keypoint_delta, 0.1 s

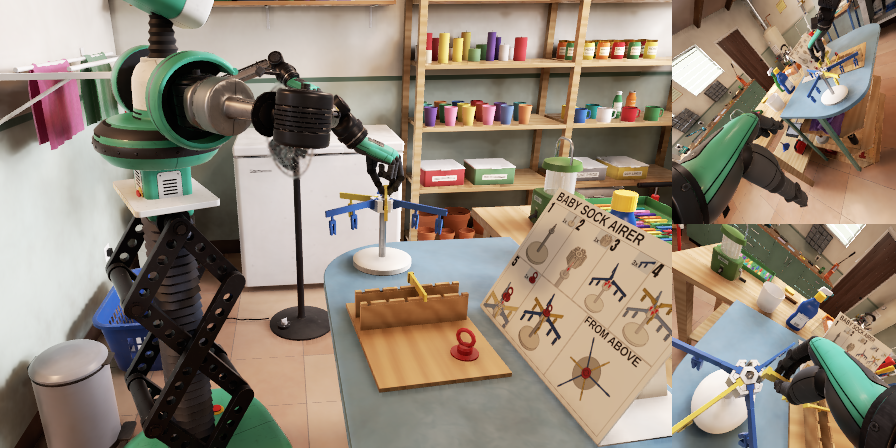R 115 369 1225, 10 99 4, 99 -10 -7, 2, tips 15 38 124, 23 55 125, 6 55 125, -10 43 56, -22 42 51. L -87 280 1710, 19 97 -17, -75 26 61, 96, tips 15 12 123, 21 -106 124, 4 -106 125, -13 -107 122, -28 -104 102. Base. Camera 585, 0 35 94, 100 1 0

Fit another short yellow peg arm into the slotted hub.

R501501500502500500494501501t501509497i499496498m500495498r500500500l500500500 B500500500
